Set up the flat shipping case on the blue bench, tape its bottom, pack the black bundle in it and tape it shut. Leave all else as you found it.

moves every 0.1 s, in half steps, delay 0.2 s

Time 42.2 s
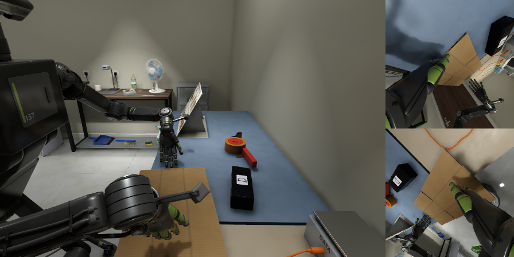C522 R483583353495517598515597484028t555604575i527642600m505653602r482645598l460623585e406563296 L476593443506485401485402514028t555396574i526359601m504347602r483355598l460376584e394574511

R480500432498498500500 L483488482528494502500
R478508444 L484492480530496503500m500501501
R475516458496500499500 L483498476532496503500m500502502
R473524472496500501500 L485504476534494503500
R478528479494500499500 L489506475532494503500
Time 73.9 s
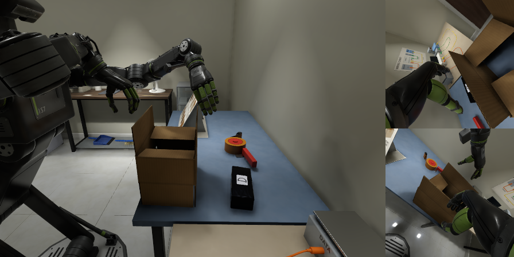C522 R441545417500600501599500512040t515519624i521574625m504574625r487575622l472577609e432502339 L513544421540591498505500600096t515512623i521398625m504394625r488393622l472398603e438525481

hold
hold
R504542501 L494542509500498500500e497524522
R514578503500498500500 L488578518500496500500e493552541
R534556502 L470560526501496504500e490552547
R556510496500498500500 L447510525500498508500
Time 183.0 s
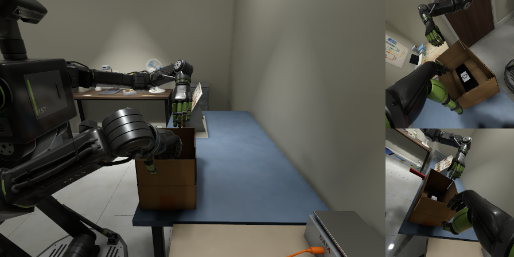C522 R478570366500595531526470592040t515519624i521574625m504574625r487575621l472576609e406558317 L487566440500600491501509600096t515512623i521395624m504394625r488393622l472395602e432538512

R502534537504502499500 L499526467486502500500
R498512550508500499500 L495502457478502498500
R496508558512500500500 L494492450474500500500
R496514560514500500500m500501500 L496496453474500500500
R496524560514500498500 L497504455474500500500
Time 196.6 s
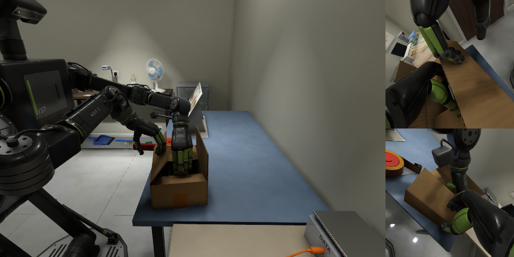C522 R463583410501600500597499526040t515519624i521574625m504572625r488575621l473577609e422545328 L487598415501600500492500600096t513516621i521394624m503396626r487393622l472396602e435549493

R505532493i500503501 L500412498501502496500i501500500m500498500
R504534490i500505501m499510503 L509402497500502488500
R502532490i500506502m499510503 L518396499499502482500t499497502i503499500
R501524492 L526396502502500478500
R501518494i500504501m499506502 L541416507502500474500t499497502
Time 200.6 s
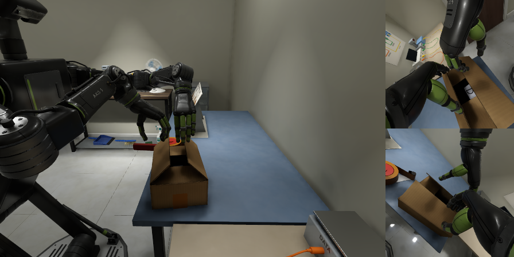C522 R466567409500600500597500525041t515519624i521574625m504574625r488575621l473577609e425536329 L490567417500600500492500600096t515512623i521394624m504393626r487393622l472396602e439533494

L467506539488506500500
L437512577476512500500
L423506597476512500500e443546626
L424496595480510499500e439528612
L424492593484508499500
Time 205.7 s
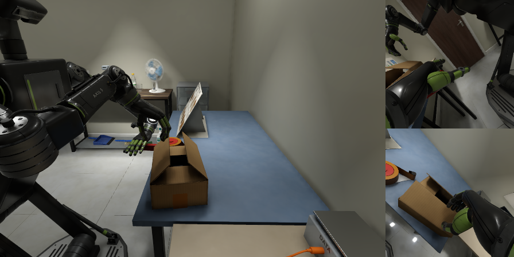C522 R466567409500600500597500525041t515519624i521574625m504574625r488575621l473577609e425536329 L429625478491587451515550585045t577418587i526361602m504356611r484363605l465388597e382557547

Lt497503504i498543519m500521514r500508507
Lt498516515i495586503m500579518r503551521l502523513
Lt489526522i495588461m501606479r506594498l511565509
Lt479528519i497548443m501578443r507588451l516579475
Lt480520512i499511462m501530446r505548442l511551453
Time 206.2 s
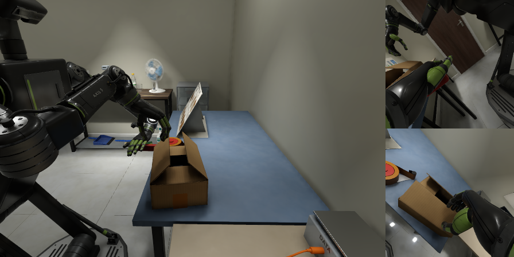C522 R466567409500600500597500525041t515519624i521574625m504574625r488575621l473577609e425536329 L429625478491587451515550585000t558409587i522431615m504406626r485393620l463396600e382557547

Lt487510504i500500485m500503475r501509466l507515461
Lt492504500i500498486m500499487r500500487l502499477
Lt493502499i500497485m500498487r500499486l501497477
Rt500488500i500513500m500512500r500512500l500512500 L498482498t495502499i500496484m500497486r500498484l501495476
Rm500513500r500513500l501510501 L498460500t498501499i501495483m500496485r500497483l501493475
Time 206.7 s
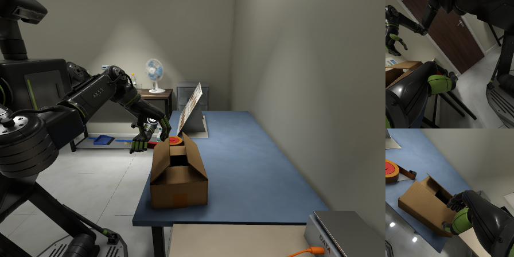C522 R466567409500600500597500525041t515519624i521574625m504574625r488575621l473577609e425536329 L428625478490586450515550585000t536436603i520461576m505462576r490465574l476465573e383558547

R498498502500498500500 L499440504500498502500i501494483m500495484r499496482l501493475
R496498510l500503499 L501428508498496510500t500500499i501492484m500494483r499495481l501492475
R496498522500498500500 L502420514496494522500t500498498i501492482m500493484r499494480l501491475
R494498534500496500500 L502412523492490533500t500497498i500492483m500492483r499493479
R495498542t500499500 L503410529492486539500t500496498l501490474
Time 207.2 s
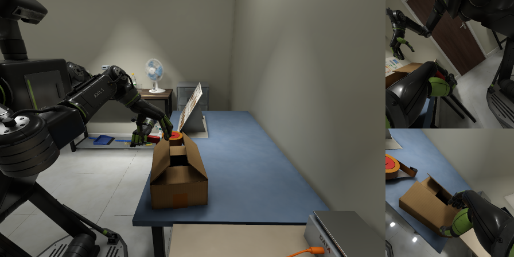C522 R466567411500600499596500526065t515507624i521587625m504587625r488588621l473588609e426536331 L428612479484585449509553585000t534439602i520462574m506463574r491466573l477468571e381551551

R495498544500496500500 L501412529491486543500t500496498i500492482m500492482r499493479l501492476
R493498543500496500500 L501410529491488543500t500495498r499493478l501492475
R493498541502496498500 L499410528493488541500t500497500
R493498539502496498500 L500416524493488539500i500493481m499492481r499493477l501492474
R494498534500496500500 L501428520492490533500m499492480
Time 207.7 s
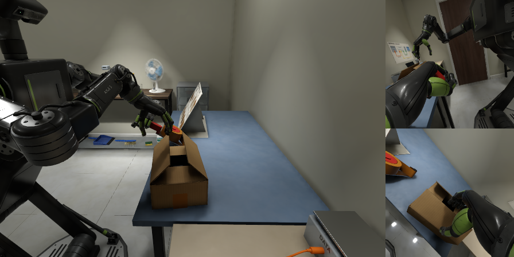C522 R465567423500600499595501530066t515506624i521587625m504587625r488588621l473590609e430536341 L429588486459567438475557578000t535438602i520462574m506464574r491467572l478469570e378543554

R497498530500496500500e511492530 L499436520495490530500t500496498r499493476e479498505
R497498532 L499438520495490532500t500495498i500492480e471518501
R495496532500498500500 L497438520494490534500m499492480e470524499
R494496534500496500500 L497434520496490534500t500494497i500492480e470528497
R496498536 L498426522496490538500m499492479e466528496
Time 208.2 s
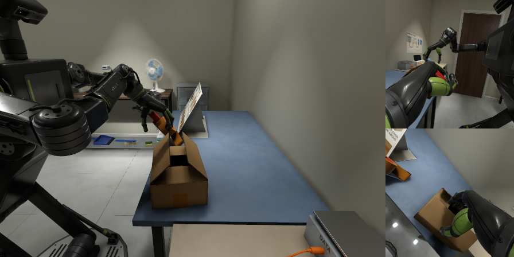C522 R465567433500600500594500533066t515506624i521587625m504587625r488588621l473590609e433535350 L429569492447544428448550569000t535439604i520463573m506464573r491468571l479470570e372543555

R493498539500496498500 L498414526493488541500t499492496i500492479e464530494
R493498541500496498500 L495410528493486543500t499492495l501490475e464528494
R493498543502496500500 L496410526493486543500t499491495m499492479e467526492
R495498544502496500500 L496412526493486543500t499491494i500492479r498492476e473520493
R496496538500496500500 L494418521493488539500t499490494m499492478e477514494
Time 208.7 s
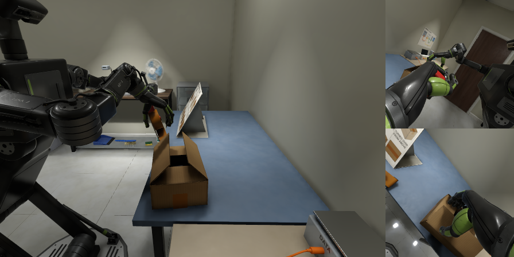C522 R464567444500600499593500536066t515506624i521587625m504587625r488588621l473590609e435534360 L428547499444514418423528558000t536439604i520463573m505465573r491468571l479470570e362550554

R496498522 L496450512496494522500e488510496
L498480502t499490493
R499498496 Lt499489493l501491475
L498496498502500498500
Lt499488493l500491475
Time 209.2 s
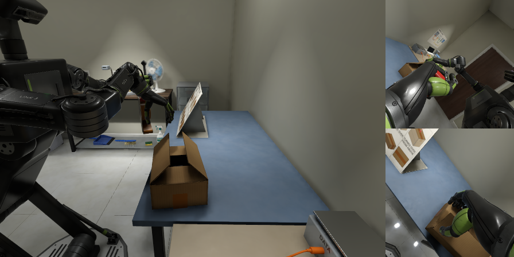C522 R463567451500600499592501538066t515506624i521587625m504587625r488588621l473590609e436534365 L428533504448497414415512551000t536438603i520463573m505465573r491469571l479470570e359553553

Lt499488492m499492477
Lt499487491
Lr499492476
R499498496 L497498495504500499500t499487491
Lt499486491l500491475
L497496495
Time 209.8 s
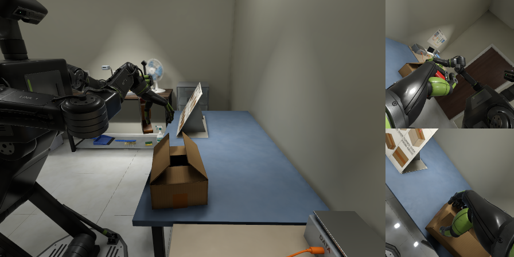C522 R463567451500600499592500538066t515506624i521587625m504587625r488588621l473590609e436534365 L428533504448497414415512551000t536437603i520463573m505465573r491469571l479471570e359553553

Lt498487491
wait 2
Le505514495
Le511542482
Le519558473
Le524562467
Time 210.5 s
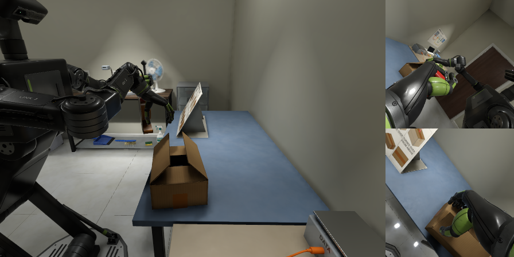C522 R463567451500600499592500538066t515506624i521587625m504587625r488588621l473590609e436534364 L428533503448498414415512551000t536436602i520463573m505465573r491469571l478471570e359557551

L498498498504500499500l499491475e528560464
Lt498487492e533558461
Li499492479e537556458
Le545564447
Lt498487491e550568443
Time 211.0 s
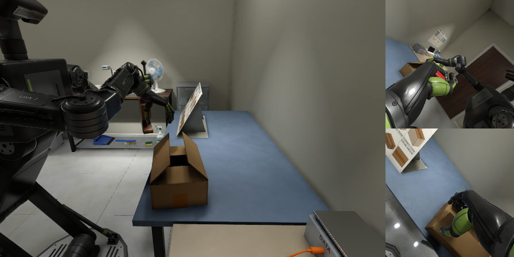C522 R463567451500600499592500538066t515506624i521587625m504587625r488588621l473590609e436534364 L428533503448498414415512551000t536437603i520463573m505465573r491469571l478471569e364568544

L498496500502498498500l500491475e550568443
Le550568443
Lt498488491
L497496495504502499500
Li500492479 B502499497
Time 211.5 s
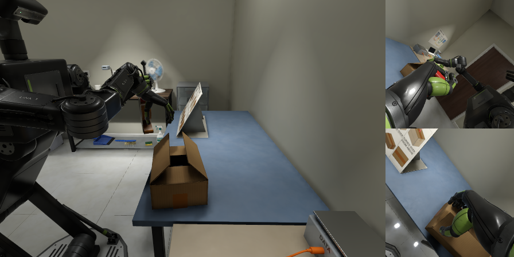C522 R464567451500600499592500538066t515506624i521587625m504587625r488588621l473590609e436534365 L428533503449497414415512551000t536437603i519463573m505465573r491469571l478471569e370577537

B509496485
Lt498488493 B519491468
Lt498489493l501491475 B529486453
B535482442
B536481440
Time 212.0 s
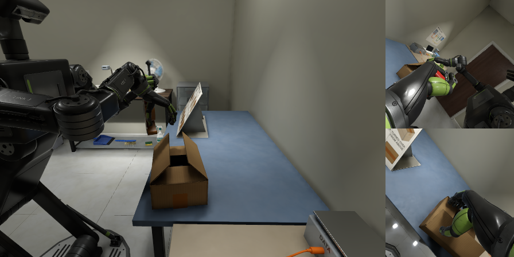C522 R471566438500600499595500530066t515506624i521587625m504587625r488588621l473590609e437534353 L440533493441498419420512558000t535437603i519463573m505465573r491469571l478471569e387577531

Li501492479 B533483445
Lt498489493 B526487457
R488492507500498498500 B515492474
Ll500491475
hold
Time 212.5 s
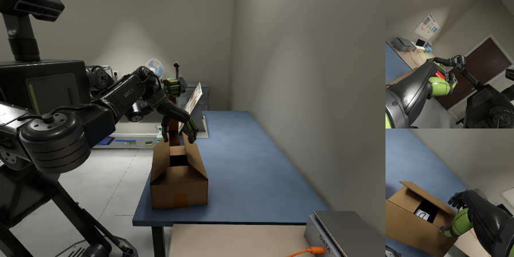C522 R488567404499600500599501513066t515506624i521587625m504587625r488588621l473590609e438534330 L468534465427498431432512572000t535437603i520463573m505465573r491469571l478471569e420577513

Lt498489494
hold
hold
hold
hold
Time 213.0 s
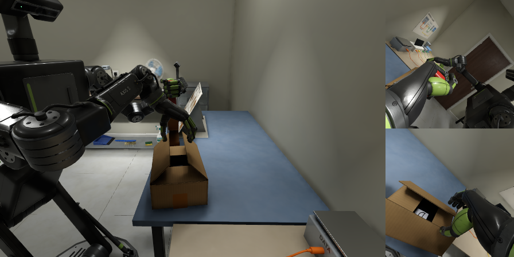C522 R487566406500600500599500513066t515506624i521587625m504587625r488588621l473590609e438534329 L467534466428498431431512572000t535437604i520463573m505465573r491469571l478471569e420577513

hold
hold
R496498500
R498506498 L499506490
R498524498 L500530476
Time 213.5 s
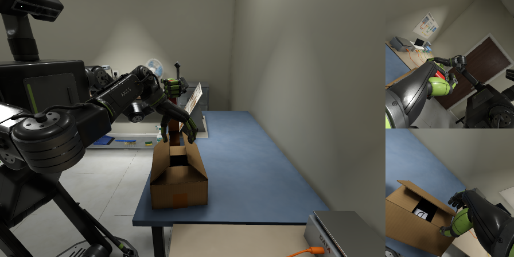C522 R487566406500600500599500513066t515506624i521587625m504587625r488588621l473590609e438534329 L467534466428498431431512572000t535437604i520463573m505465573r491469571l478471569e420577513

R498542496 L501542468
R498550498 L499534474
R498550500 L498516484i500492479
R496548500 L497504490
R496544498 L497498490
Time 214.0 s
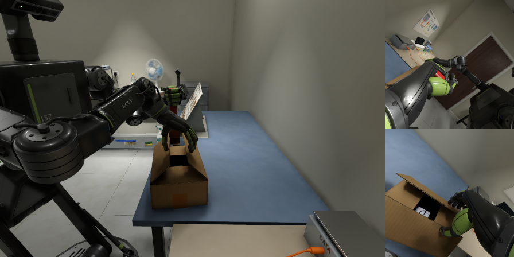C522 R488577405500600500599500514066t515506624i521587625m504587625r488588621l473590609e437540329 L468542460427498431432512572000t535437604i520463573m505465573r491469571l478471569e419581510

R498538496 L497496488
R498536496500502500500i499500500 L499496486
R498536496m501499500e496514502 L501496486t498488492
R496538498t501500500e496514502 L501496486
R496540498t501500501e496516502 L499496488
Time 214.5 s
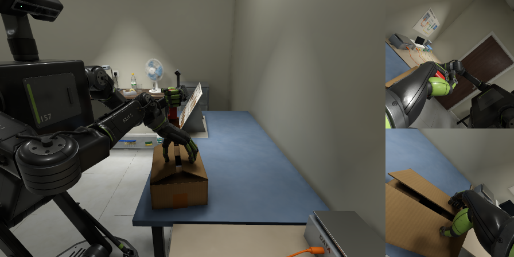C522 R488587406501600500599499513066t515506624i521587625m504587625r488588621l473590609e435545329 L468542457427498431432512572000t535437604i520463573m505465573r491469571l478471569e419581509

R494538499m500502501 L499498490
R494526499 L499496494
Ri501501500m500504501 L498496496
Rt501498500
Rt501497500m500505501
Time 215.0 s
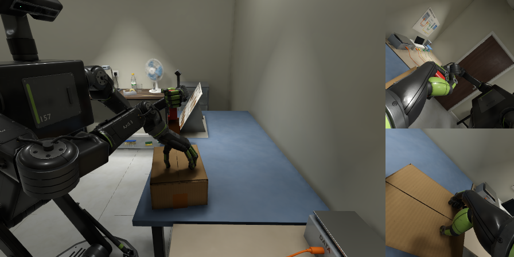C522 R488591406501600500599499513063t514508625i521587625m504585625r488588621l473590609e435547329 L468542455427498431431512572000t535437604i520463573m505465573r491469571l478471569e420582508

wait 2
Rt502496500i501500501m500506502 L499496488
R494516499 L502496476
Rm500507502 L503496468
R496514496t502495500 L503496466502498498500
L501498468t499489493
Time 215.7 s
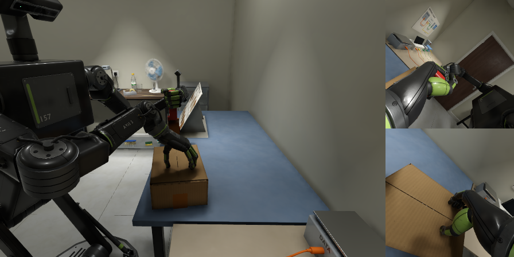C522 R488591406501600500599499513063t514508625i521587626m504585625r488588621l473590609e435547329 L468542452427498431432512572000t535437604i520463573m505465573r491469570l478471569e421583507

R494512499m499508501 L501498470l499491475
R494512499t502495500 L500496476
Ri499500499m499508500
Rt501500500i499502500m500503501
Rt501507500i499499500m500498500
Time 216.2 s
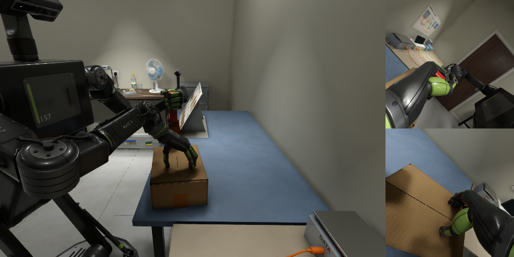C522 R488591406501600500599499513066t515506625i522587626m504587625r488588621l473590609e435547329 L469542445428500430430509571000t536437603i520463573m505466573r491470570l478472569e422583506

Rt501513500i500496500m500496500 Ll500490475
Rt501517499i500493500m500495500 L497496490t498489493
R496512496t501516499 L498494482
Rt501510499m501497500 L500484476496502498500
Rt500502500i500497500m501500500 L501470474498502500500
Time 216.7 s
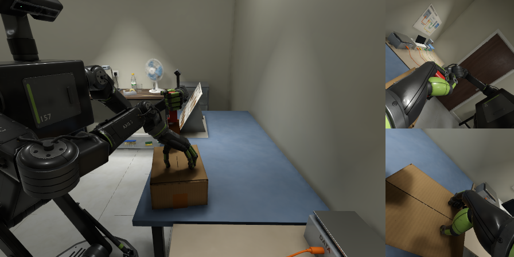C522 R487591406501600500599499513056t515514624i521585626m504585625r488588621l473590609e435547329 L469542444429501430430509571000t536437603i520463573m505466573r491470570l478472569e423583506

Rt500497500i500499500m500501500 L501460472498502498500m500491478
Rt500496500m500502500 L499460472500502498500
Rt500495500i500501500 L499462470500502498500l500490475
Rt500494501m500502500 L499464468502502498500
L501466466504502498500
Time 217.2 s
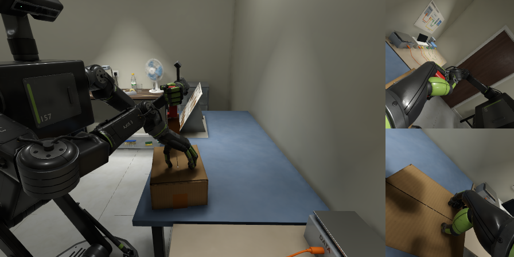C522 R488591406501600500599499513055t515515624i520584625m504585625r488588621l473590609e435547329 L470535438429506430430501571000t536437603i520463573m506466573r491470570l478472569e429577508

Rt500493501i501502500 L502468464504502500500
L502474464504502500500
L500482464504502498500
Ri500503500 L500488464504502498500m499491478
L500492464504502500500
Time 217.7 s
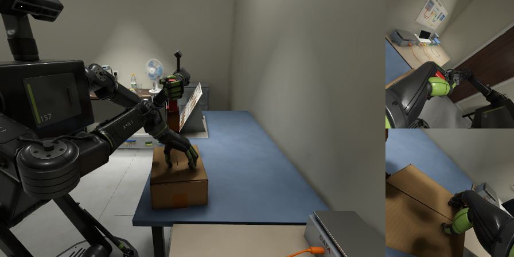C522 R488591406501600500599499513055t515515624i521584625m504586625r488588621l473590609e435547329 L472529429429513431430492571000t536437603i520463573m506466573r491470570l478472569e438570509

L502496464504502500500
Rt500492500 L502498464504502500500
L502500462504502500500
L504504459506502499500
L506506457504502500500
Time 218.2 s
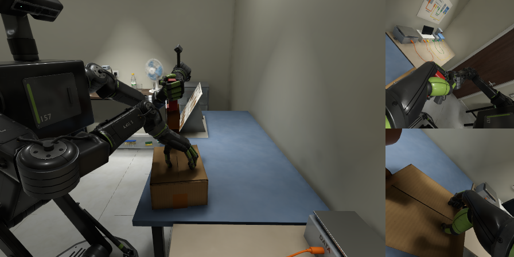C522 R488591406501600500599499513058t515513624i521584625m504587625r488588621l473590609e435547329 L472529421428519433430483570000t536437603i520463573m506466573r491470570l479472569e445565507

L505506453502500500500
L503504451500500500500
L503504449498502498500
L503506447496502498500r498491476
R494510497 L505512449496502500500
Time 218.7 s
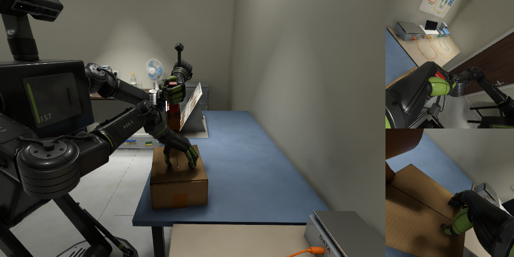C522 R488591406501600500599499513058t515513624i521585625m504587625r488588621l473590609e435547329 L474531410428526435430475567000t536437603i520463573m506466573r491470570l479472569e452562501

R492490497500498498500 L503510468494502503500
R490462497499496494500 L501506486
R480456500498494482500t500497500i500501500m500501500 L497504494
R468474501499492472500 L497504492490500501500
R460490500501490466500 L497506490m498491478
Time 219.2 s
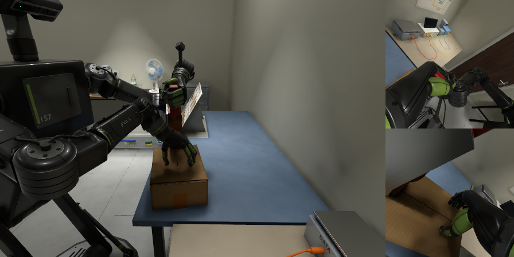C522 R486586405507600500599494515065t515507624i521587625m504587625r488588621l473590609e435545327 L475532403428528437431473567000t536437603i520463573m506466573r491470570l479472569e456561496

R460494498500490464500 L497506488492502501500
R460494500500490462500 L499506488l500489475
R460496502498490464500e486516483 L499506490t497489493r499491476
R460496500498490464500e486514485 L499506492
R460494500500490464500e484518486 L499506490492500503500
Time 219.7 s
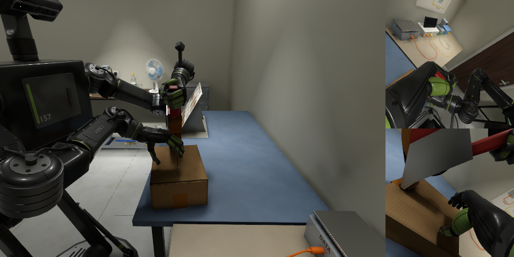C522 R476584406540592502589461525066t515507624i521587625m504588625r488588621l473590609e430550321 L475533401428529437431472567000t536437603i520463573m505466573r491470570l479472569e457561494

R462496500500490464500 L499506490
R464496500500490464500 L499504490m499491478
R462496500500490462500 L499504490
R464498500498490464500e483522492 L499506488492500501500
R474522501500494476500e486522497 L500508482t498489493
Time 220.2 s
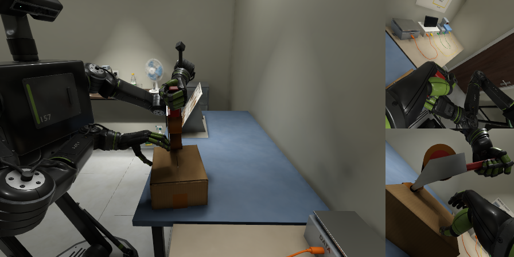C522 R467582406568573508567433532066t515507624i521587625m504588625r488588621l473590609e425557317 L476533399428530438431471566000t535437603i520463573m505466573r491470570l479472569e458561493

R488554499501498488500e482530502 L502510476494500503500l500490475
R496568498e482532504 L502510476
R500568498e484528504 L500510478494500503500
R498558498e486524505 L499508486r498491476
R498546498e490518505
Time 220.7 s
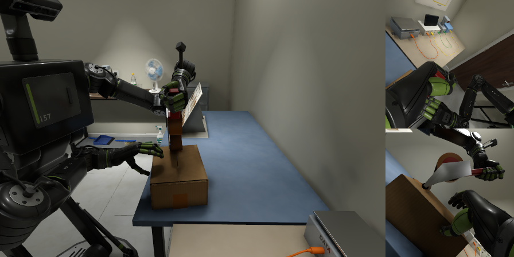C522 R464595407576564510558426534066t515507624i521587625m504588625r488588621l473590609e420565318 L476535394428532439431468565000t535437603i520463573m505466573r491470570l479472569e460560489

R498528500e494512503
hold
Ri501495501
R502508500i501494501m500497501
Ri502493501 L500504496m500491478
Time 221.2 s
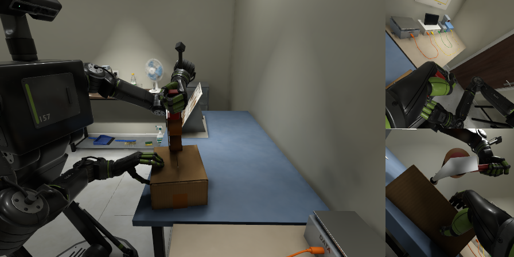C522 R464600407577563511557425533069t515506624i520592625m504589625r488588621l473590609e419567318 L476535393428532439431468565000t535437603i520463573m505466573r491470570l479472569e460560489

Ri502492501 L502506478492500503500t499489493
R502510500i502491501m500496500 L505508455494500503500
Ri502491501 L508510441494500503500l499490475
R502512500i502490501m501496500 L510510437496500502500
Ri502489501 L509512433498500502500
R500512500i502489500m501495500 L509512433498500502500m499491478
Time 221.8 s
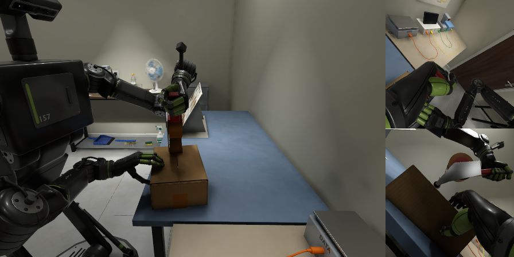C522 R464600407577562511556424533069t515506624i521591625m504589626r488588621l473590609e419568318 L477536384427533440431465564000t536437603i520463573m506466573r491470570l479472569e465558480

Ri501488500 L509512433498498502500
Ri501487500 L509512433496498500500t498489493r499491476
R500512500 L509512433498498500500
Ri501487500m500495499 L509514433498500502500
Ri501486500 L509514433496500502500
